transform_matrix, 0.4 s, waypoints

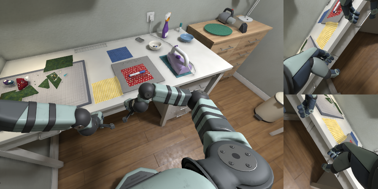R 476 -94 158, 0 -1 -100, 98 22 -1, 32, tips 12 17 104, 18 61 106, 3 62 105, -11 62 102. L 461 70 158, -1 0 -100, -99 13 1, 32, tips 13 -17 104, 18 -62 105, 4 -62 105, -10 -62 102. Base. Head -22 52. Camera 125 -29 765, 57 -23 -79, -37 -93 0
right matrix: -0.222 0.975 -0.004 0.476 0.975 0.222 -0.006 -0.094 -0.005 -0.005 -1.000 0.158; gripper: 0.032; thumb: 0.012 0.017 0.104; index: 0.018 0.061 0.106; middle: 0.003 0.062 0.105; ring: -0.011 0.062 0.102
left matrix: -0.127 -0.992 -0.010 0.461 -0.992 0.127 -0.001 0.070 0.002 0.010 -1.000 0.158; gripper: 0.032; thumb: 0.013 -0.017 0.104; index: 0.018 -0.062 0.105; middle: 0.004 -0.062 0.105; ring: -0.010 -0.062 0.102
base: 0.000 0.000 0.000
head: -0.382 0.907

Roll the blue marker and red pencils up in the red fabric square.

right matrix: -0.222 0.975 -0.006 0.476 0.975 0.222 -0.005 -0.093 -0.004 -0.007 -1.000 0.202; thumb: 0.012 0.017 0.105; index: 0.018 0.061 0.105; ring: -0.010 0.062 0.102
left matrix: -0.126 -0.992 -0.012 0.461 -0.992 0.126 -0.001 0.071 0.003 0.011 -1.000 0.201; gripper: 0.034; index: 0.018 -0.061 0.105
base: 0.001 -0.001 0.000
